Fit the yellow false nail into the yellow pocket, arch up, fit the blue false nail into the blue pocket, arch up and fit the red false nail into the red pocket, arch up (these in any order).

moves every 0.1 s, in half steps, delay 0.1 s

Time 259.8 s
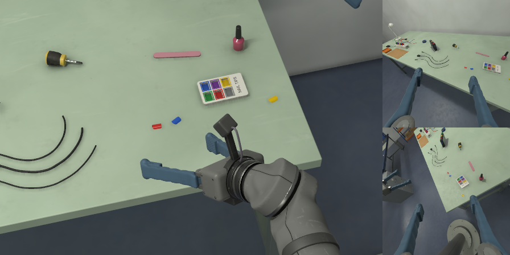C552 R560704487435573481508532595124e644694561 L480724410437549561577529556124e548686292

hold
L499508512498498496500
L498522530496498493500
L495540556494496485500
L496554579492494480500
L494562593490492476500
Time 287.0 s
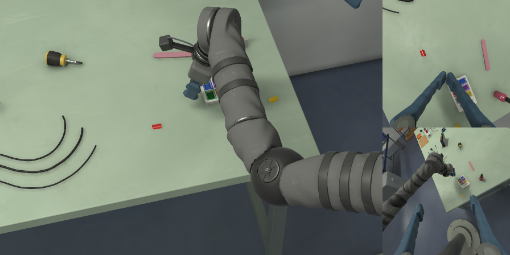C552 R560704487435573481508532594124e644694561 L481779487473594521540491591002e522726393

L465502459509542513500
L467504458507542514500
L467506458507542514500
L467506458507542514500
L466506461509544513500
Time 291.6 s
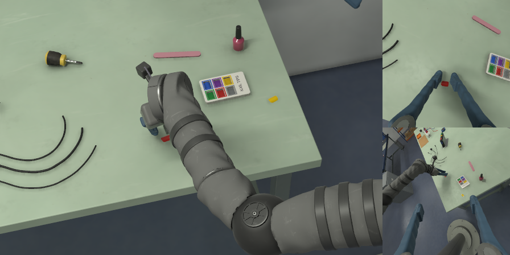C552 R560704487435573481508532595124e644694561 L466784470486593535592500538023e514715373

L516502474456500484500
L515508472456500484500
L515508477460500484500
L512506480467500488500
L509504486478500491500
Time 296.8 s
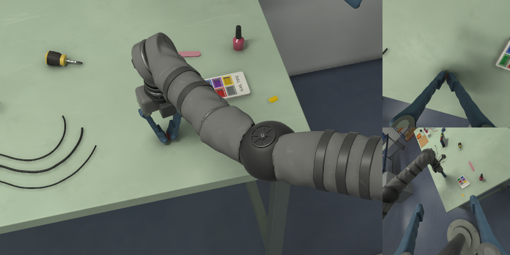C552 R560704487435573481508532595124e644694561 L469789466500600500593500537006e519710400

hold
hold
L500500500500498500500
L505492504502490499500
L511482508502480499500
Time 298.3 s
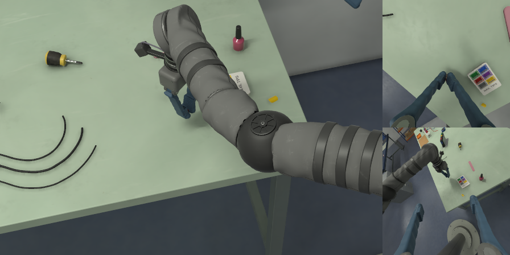C552 R560704487435573481508532595124e644694561 L482780477500600500554500584002e518705403

L539500532500458500500
L539502532500456500500
L540502533500456500500
L542502533500456500500
L542500533500458500500e509488522
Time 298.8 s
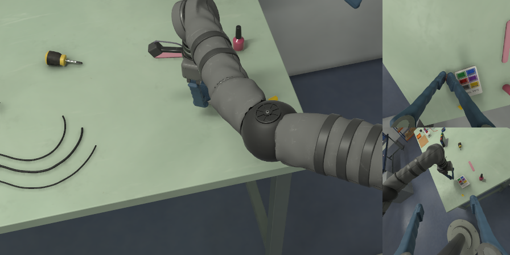C552 R560704487435573481508532595124e644694561 L491780484500600500523500597002e520704407

L542500533502458499500
L539502532500456500500
L539502532500458500500
L535502529500462500500
L527500522500470500500
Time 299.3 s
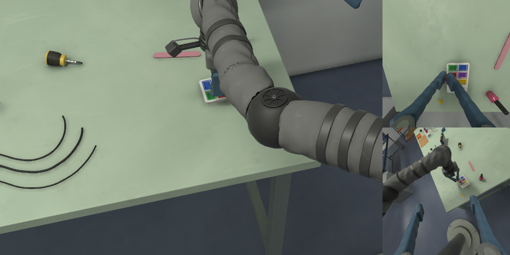C552 R560704487435573481508532595124e644694561 L500780492500600500490500599002e523703413

L518502513500480500500
L508500507
hold
hold
hold
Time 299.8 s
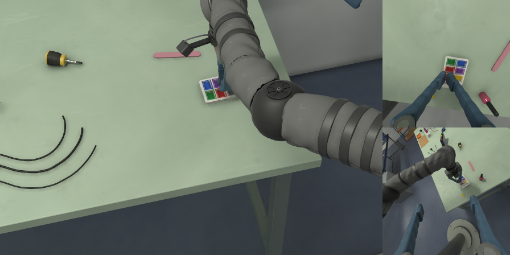C552 R560704487435573481508532595124e644694561 L503780494500600500478500598002e524702414

L494510501
L490522503
L488530504
L492530502
L496526500
L499518498
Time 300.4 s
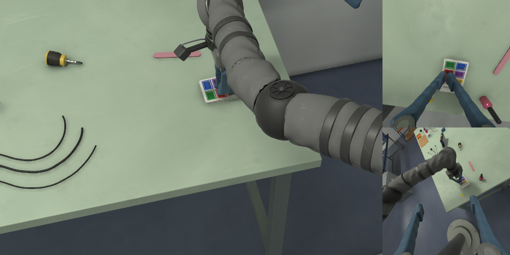C552 R560704487435573481508532595124e644694561 L501785495500600500478500598002e526706416

L500512496
hold
L500504496
hold
hold
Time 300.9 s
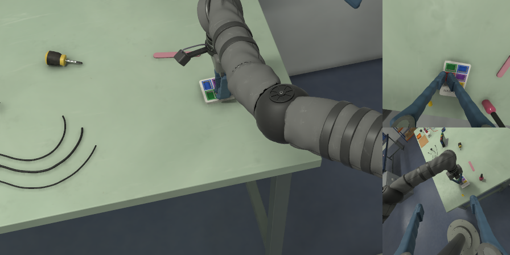C552 R560704487435573481508532595124e644694561 L501787494500600500478500598002e526707416

hold
L500500500500498500510
L500500500500498500506
hold
hold
hold
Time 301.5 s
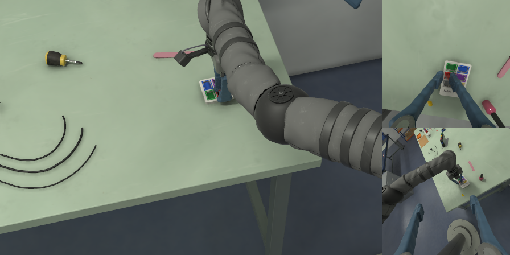C552 R560704487435573481508532595124e644694561 L501788494500600500478500597015e525707416

L498498505
L498498510
L497498513
L498498514
L498496514
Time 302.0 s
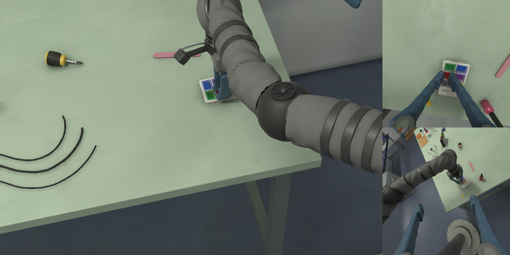C552 R560704487435573481508532595124e644694561 L501787496500600500478500597012e527707418

L497492513500500500511
L503482510
L508472507
L513464504
L517464502
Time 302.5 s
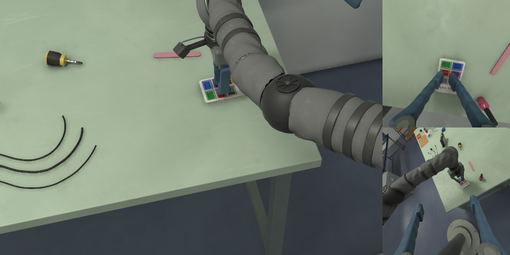C552 R560704487435573481508532595124e644694561 L501784498500600500478500597023e528704420

L513476500
hold
L502498499
hold
hold
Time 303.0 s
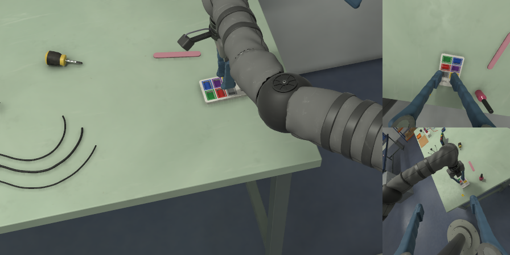C552 R560704487435573481508532594124e644694561 L503780498500600500478500597023e527703419

L508500498500510500500
L518500495499520498500e492494488
L527500491499532498500
L532498488500538500500
L534498487500542500500
L536500486500544500500
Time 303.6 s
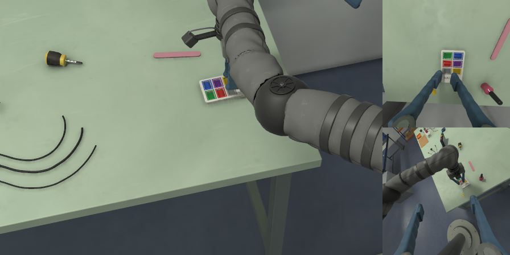C552 R560704487435573481508532594124e644694561 L508779497500600500498500600023e524703415

L536500486499544498500
L538500487499544498500
L536498486500544500500
L538500487502544499500
L536500486500544500500
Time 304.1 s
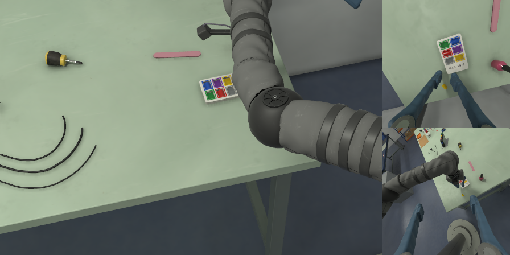C552 R560704487435573481508532594124e644694561 L516779494500600500532500595023e522704410

L536502486499542498500
L537502488499544498500
L537506488499544498500
L536510486500544500500
L534514487500542500500
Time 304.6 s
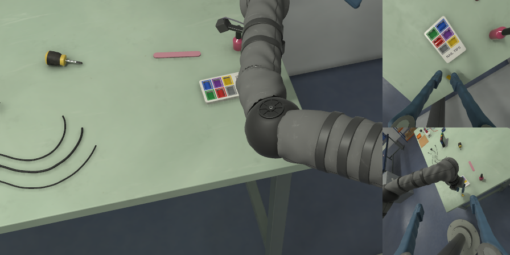C552 R560704487435573481508532594124e644694561 L525780491500600500562500578023e521707407

L532518488500542500500
L528520490499542498500
L523522493500538500500
L517520494500530500500
L512514496500520500500
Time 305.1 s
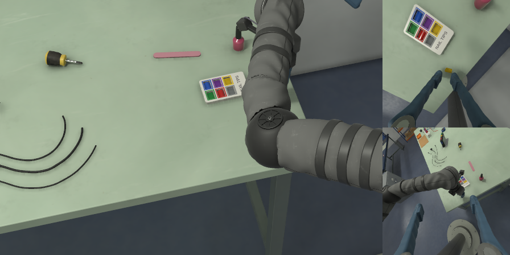C552 R560704487435573481508532594124e644694561 L531784489500600500584500555023e521711406

hold
hold
hold
L499504507
L497510513500502500500
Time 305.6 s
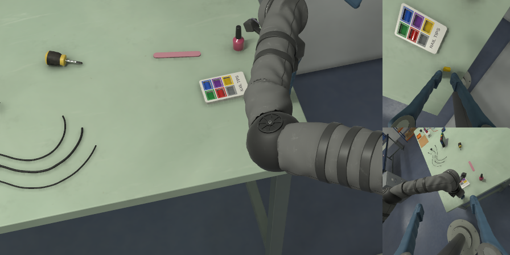C552 R560704487435573481508532595124e644694561 L532785489500600500587500550023e522712406

L498514517
L498514517
L497512513
L499512507
L501510502
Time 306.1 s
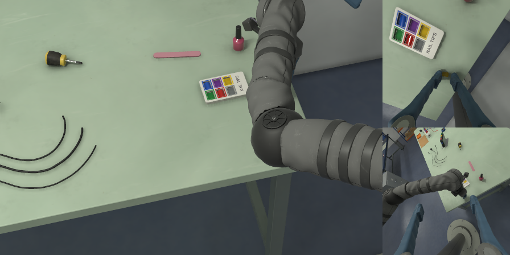C552 R560704487435573481508532595124e644694561 L532788492500600500587500549023e524714409

L500508500
L500508500
hold
L500504500
L500504500
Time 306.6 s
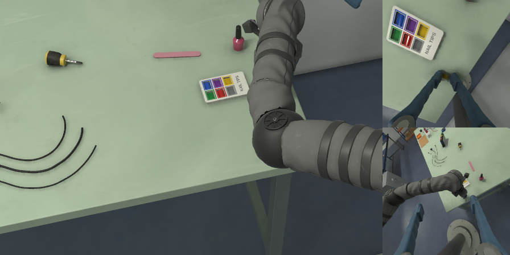C552 R560704487435573481508532595124e644694561 L532790492500600500587500549023e524715409

hold
hold
hold
L502502499
L502500499500500500485
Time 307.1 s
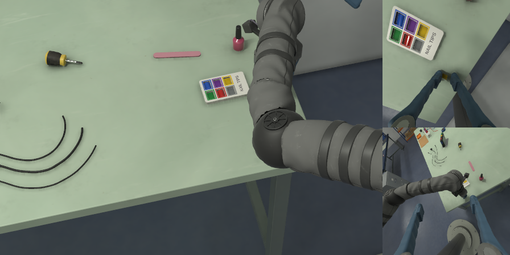C552 R560704487435573481508532595124e644694561 L532790492500600500587500549023e524715409

hold
L500500500
hold
hold
hold
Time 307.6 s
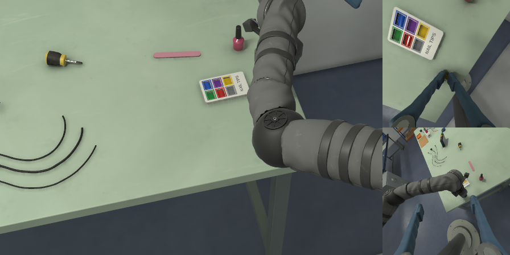C552 R560704487435573481508532595124e644694561 L532789492500600500587500549008e524714409

hold
L503504501
L505502502
L503498501
L498496496
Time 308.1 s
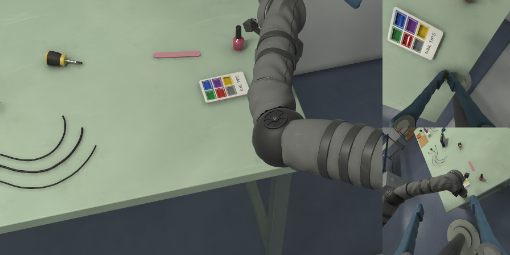C552 R560704487435573481508532595124e644694561 L532789492500600500587500549007e524714409

hold
hold
hold
hold
L498500501500500500517
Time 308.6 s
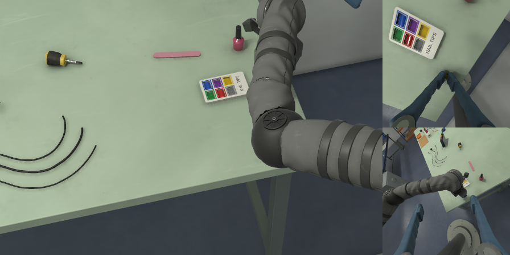C552 R560704487435573481508532595124e644694561 L532788492500600500587500549006e524714409

hold
hold
hold
hold
hold
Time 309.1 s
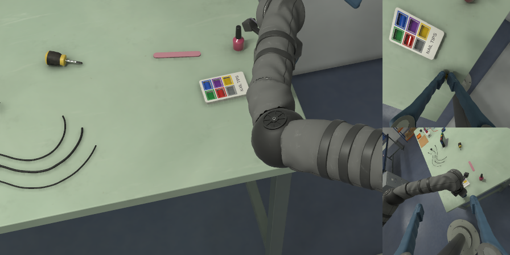C552 R560704487435573481508532595124e644694561 L531788492500600500587500549019e524714409

hold
hold
L502498499
L504490498e495488498
L504486491e490484494
